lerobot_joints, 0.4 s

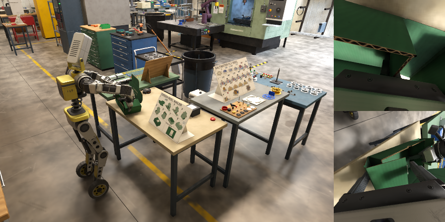R joints 91 53 -124 109 111 -24 44, 407 -117 94, 12 63 -77, 14 75 64, 110. L joints 62 29 -89 89 49 -66 58, 502 95 22, 33 -6 -94, 18 98 0, 3. Torso joints 462. Base. Camera -488 -1926 1120, 53 70 -48, 80 -61 0
{"right_j1.pos": 91.1, "right_j2.pos": 52.6, "right_j3.pos": -124.3, "right_j4.pos": 109.3, "right_j5.pos": 111.1, "right_j6.pos": -23.6, "right_j7.pos": 43.9, "right_grip.pos": 100, "left_j1.pos": 62.4, "left_j2.pos": 28.8, "left_j3.pos": -89.4, "left_j4.pos": 88.9, "left_j5.pos": 48.7, "left_j6.pos": -65.8, "left_j7.pos": 58.2, "left_grip.pos": 2, "t1.pos": 461.5, "forward.pos": 0.0, "left.pos": 0.0, "turn_left.pos": 0.0}

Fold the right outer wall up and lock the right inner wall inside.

{"right_j1.pos": 93.2, "right_j2.pos": 50.3, "right_j3.pos": -125.3, "right_j4.pos": 109.6, "right_j5.pos": 105.2, "right_j6.pos": -25.8, "right_j7.pos": 52.3, "right_grip.pos": 55, "left_j1.pos": 62.2, "left_j2.pos": 28.7, "left_j3.pos": -89.5, "left_j4.pos": 88.6, "left_j5.pos": 48.4, "left_j6.pos": -65.5, "left_j7.pos": 58.3, "left_grip.pos": 0, "t1.pos": 458.4, "forward.pos": 0.1, "left.pos": 0.0, "turn_left.pos": 0.0}
